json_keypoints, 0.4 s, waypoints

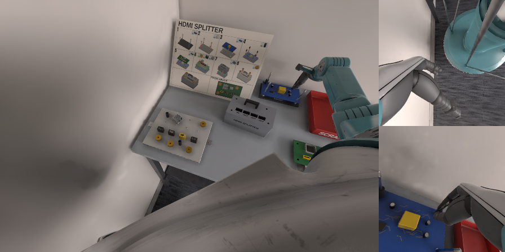R 397 -751 903, 14 6 -99, 49 -87 1, 1, tips 16 36 124, 16 59 125, 7 46 63. L -22 257 596, -71 0 -70, -70 3 71, 96, tips 15 12 123, 21 -106 124, 4 -106 125. Base. Head -26 57. Camera 106 -30 1430, 49 -23 -84, -43 -90 0
{"right": {"points": [380.9, -758.3, 1022.1, 392.1, -741.4, 903.4, 402.6, -759.9, 903.6], "thumb": [16.2, 36.2, 124.2], "index": [16.0, 59.3, 125.1], "middle": [6.8, 45.6, 63.0]}, "left": {"points": [63.1, 256.8, 680.0, -63.0, 258.1, 636.9, 18.5, 254.9, 554.4], "thumb": [15.1, 12.0, 123.1], "index": [21.2, -105.7, 124.2], "middle": [4.1, -106.2, 125.3]}, "base": [0.0, 0.0, 0.000], "head": [-0.445, 1.001]}

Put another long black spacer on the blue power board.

{"right": {"points": [381.7, -758.9, 1018.1, 392.4, -741.9, 899.4, 402.5, -759.7, 899.5], "thumb": [16.2, 41.1, 123.2], "index": [17.0, 54.2, 124.1], "middle": [6.7, 45.6, 62.8]}, "left": {"points": [63.6, 256.5, 679.6, -62.7, 258.0, 637.1, 18.4, 255.1, 554.2]}, "base": [-0.4, 0.5, 0.000], "head": [-0.443, 1.001]}
